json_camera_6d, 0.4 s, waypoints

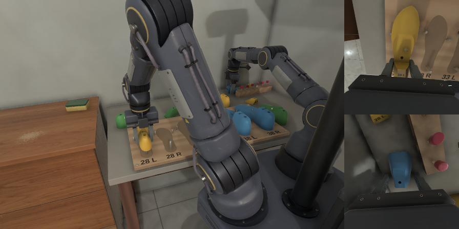R 364 -160 1242, 2 82 58, 9 57 -81, 70. L -104 92 736, 3 87 49, 96 -16 24, 41. Base. Camera 499, -3 -87 -49
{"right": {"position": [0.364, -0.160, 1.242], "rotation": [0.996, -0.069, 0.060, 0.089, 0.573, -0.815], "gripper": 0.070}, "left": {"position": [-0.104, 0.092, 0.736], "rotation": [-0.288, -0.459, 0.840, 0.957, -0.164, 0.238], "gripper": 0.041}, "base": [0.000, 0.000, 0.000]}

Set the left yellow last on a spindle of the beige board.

{"right": {"position": [0.363, -0.160, 1.242], "rotation": [0.996, -0.070, 0.060, 0.089, 0.573, -0.815], "gripper": 0.070}, "left": {"position": [-0.104, 0.100, 0.739], "rotation": [-0.289, -0.461, 0.839, 0.957, -0.165, 0.238], "gripper": 0.031}, "base": [0.000, 0.000, 0.000]}
